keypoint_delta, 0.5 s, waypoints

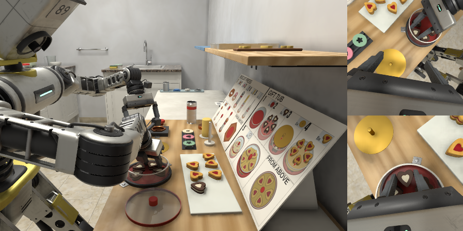R -75 403 749, 20 85 49, 93 0 -37, 45. L -116 305 880, 26 87 -43, -86 0 -51, 110. Base. Camera 424, 0 29 96, 100 0 0

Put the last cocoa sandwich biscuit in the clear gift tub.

R499471495496500501504500498 L521500459550500519470500494 B500500500
